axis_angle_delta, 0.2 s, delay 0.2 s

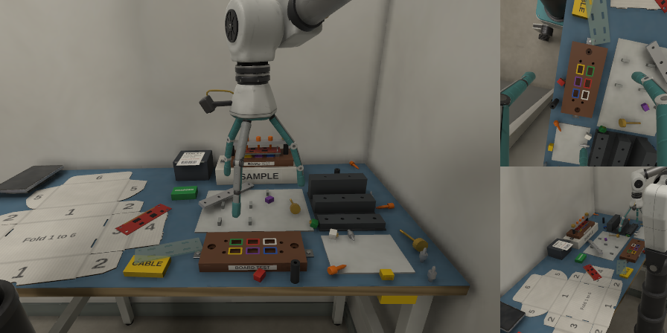R 278 -384 168, -1 1 -100, 97 -25 -1, 175, tips 0 -96 200, 83 48 200, -83 48 200. Base. Camera -220 -435 435, 91 11 -41, 10 -99 -4

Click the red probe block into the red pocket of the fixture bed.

position: 0.1 0.8 -1.2; rotation: -0.02 -0.01 1.00 15.7
base: 0.0 0.0 0.0
